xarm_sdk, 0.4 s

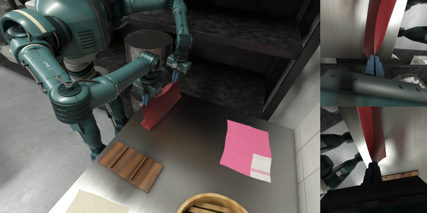R 367 -52 1005, -11 2 -99, 98 -18 -11, 2. L 417 180 995, -12 3 -99, -98 17 12, 2. Base. Camera 646 -554 1522, -28 67 -69, 91 41 3
right.set_servo_cartesian([367.1, -52.3, 1004.9, -173.6, -0.2, 79.7])
right.set_gripper_position(14)
left.set_servo_cartesian([416.6, 180.0, 995.2, 173.1, 0.5, -100.2])
left.set_gripper_position(16)
base.move(0.0, 0.0, 0.0)

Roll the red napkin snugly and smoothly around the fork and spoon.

right.set_servo_cartesian([282.9, -37.6, 970.6, -167.6, -0.2, 79.7])
right.set_gripper_position(0)
left.set_servo_cartesian([340.2, 192.4, 962.0, 167.4, 0.7, -100.2])
left.set_gripper_position(0)
base.move(-0.1, -0.2, 0.0)
